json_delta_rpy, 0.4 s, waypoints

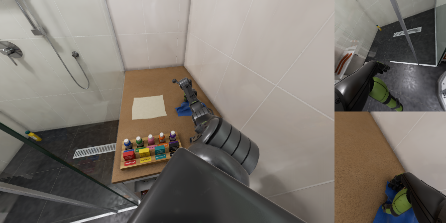R 345 -764 835, -1 0 -100, -12 -99 0, 48, tips 15 15 124, 21 79 125, 4 78 125, -13 79 122, -27 80 109. L 280 320 724, -17 1 -99, -99 0 17, 96, tips 15 12 123, 21 -106 124, 4 -106 125, -13 -107 122, -28 -104 102. Base. Head -55 45. Camera 67 -68 1416, 41 -58 -71, -82 -57 0

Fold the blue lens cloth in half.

{"right": {"position": {"x": -0.8, "y": -1.1, "z": -1.8}, "grip": 0.29, "thumb": {"thumb_x": 0.0, "thumb_y": 5.0, "thumb_z": 0.0}, "index": {"index_x": 0.0, "index_y": -7.4, "index_z": 0.0}, "middle": {"middle_x": 0.0, "middle_y": -7.1, "middle_z": 0.1}, "ring": {"ring_x": 0.0, "ring_y": -8.7, "ring_z": 0.1}, "little": {"little_x": 0.0, "little_y": -8.9, "little_z": 0.0}}, "left": {"position": {"x": 0.0, "y": 0.2, "z": -0.1}}}
